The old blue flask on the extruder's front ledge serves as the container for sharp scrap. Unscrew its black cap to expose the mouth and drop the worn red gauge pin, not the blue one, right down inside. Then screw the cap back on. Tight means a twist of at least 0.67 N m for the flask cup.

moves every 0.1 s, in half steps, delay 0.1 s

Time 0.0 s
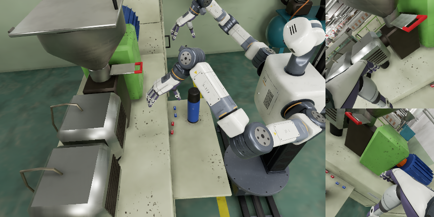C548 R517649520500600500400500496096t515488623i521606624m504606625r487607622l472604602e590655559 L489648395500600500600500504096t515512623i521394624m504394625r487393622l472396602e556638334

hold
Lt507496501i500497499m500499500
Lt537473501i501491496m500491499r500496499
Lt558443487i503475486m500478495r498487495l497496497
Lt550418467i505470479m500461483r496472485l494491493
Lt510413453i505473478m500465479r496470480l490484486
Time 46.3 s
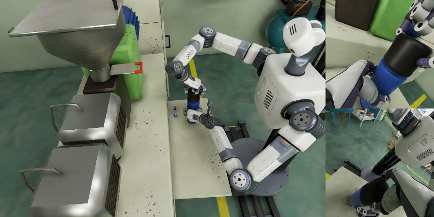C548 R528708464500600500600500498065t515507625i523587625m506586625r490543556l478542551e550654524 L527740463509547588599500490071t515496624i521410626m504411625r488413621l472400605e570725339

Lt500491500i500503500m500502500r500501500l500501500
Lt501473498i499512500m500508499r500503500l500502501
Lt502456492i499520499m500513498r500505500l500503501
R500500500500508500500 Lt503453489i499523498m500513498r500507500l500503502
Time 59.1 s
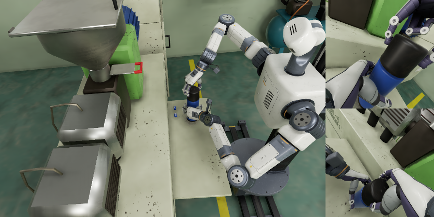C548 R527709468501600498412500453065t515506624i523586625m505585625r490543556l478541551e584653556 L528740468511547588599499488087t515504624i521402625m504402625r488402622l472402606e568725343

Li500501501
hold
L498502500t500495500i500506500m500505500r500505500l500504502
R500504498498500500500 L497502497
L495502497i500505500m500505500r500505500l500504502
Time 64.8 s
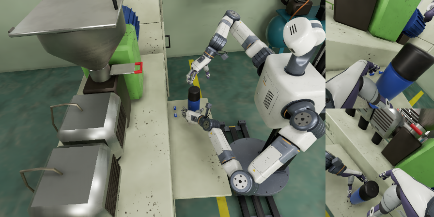C548 R535688470500600497406499465096t515490623i523604625m506604625r490541566l478539559e591648558 L525738455514547587599499485096t515511623i521396625m504395626r488395621l473400605e569719331

L493490443
L496492462
L498496483
hold
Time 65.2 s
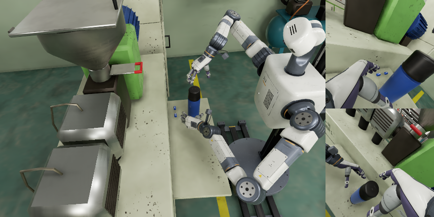C548 R536688470500600497406499465096t515490623i523604625m506604625r490541566l478539559e591648558 L524736447514547587599498485096t515510624i521396625m504395626r488395621l473400605e570713323

L500500500
hold
hold
hold
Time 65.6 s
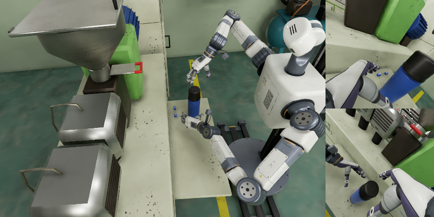C548 R535688470500600497406499465096t515490623i523604625m506604625r490541566l478539559e591648558 L524736447514547587599498485096t515510624i521396625m504395626r488395621l473400605e570713323

hold
hold
hold
hold
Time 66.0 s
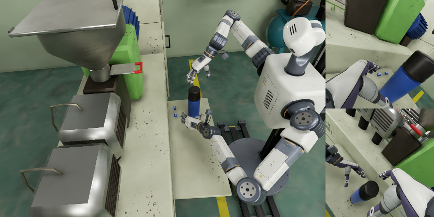C548 R535688470500600497406499465096t515490623i523604625m506604625r490541566l478539559e591648558 L524736447514547587599498485096t515510624i521396625m504395626r488395621l473400605e570713323

done
